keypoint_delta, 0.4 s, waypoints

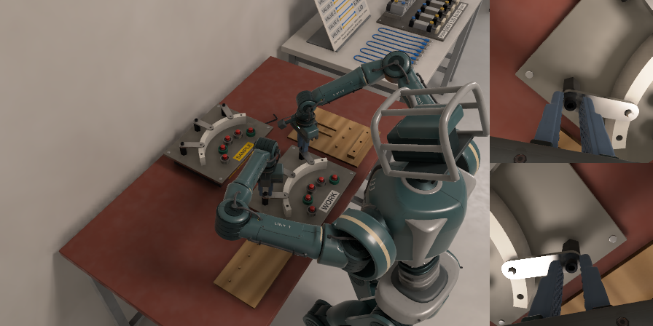R 174 1174 1158, 1 100 0, -47 0 88, 20. L 31 1175 948, 0 100 0, 100 0 -5, 19. Base. Camera 1239, -2 74 68, 100 3 0

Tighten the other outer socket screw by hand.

R501500501519500528477500470 L500500500485500532513500468 B500500500
